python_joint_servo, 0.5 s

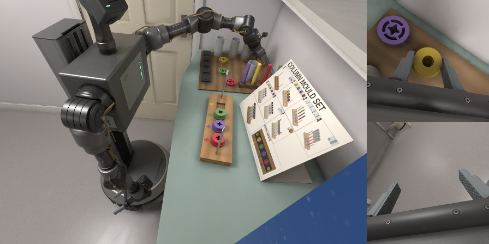R joints -2 6 -22 34 -67 -106 79, 16 -327 367, -71 -60 -37, -47 79 -39, 110. L joints 106 39 -120 48 -52 -3 -50, 765 576 905, 56 30 -77, 47 -88 0, 49. Torso joints 584. Base. Camera 447 -599 1487, -11 66 -74, 98 18 2
right.servo_j([-0.035, 0.105, -0.382, 0.599, -1.166, -1.852, 1.380])
right.gripper.move(0.110)
left.servo_j([1.845, 0.688, -2.089, 0.830, -0.909, -0.045, -0.872])
left.gripper.move(0.049)
torso.move(0.584)
base.move(0.000, 0.000, 0.000)

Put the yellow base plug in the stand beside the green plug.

right.servo_j([-0.036, 0.106, -0.383, 0.600, -1.165, -1.851, 1.380])
left.servo_j([1.869, 0.694, -2.085, 0.856, -0.932, -0.055, -0.865])
left.gripper.move(0.042)
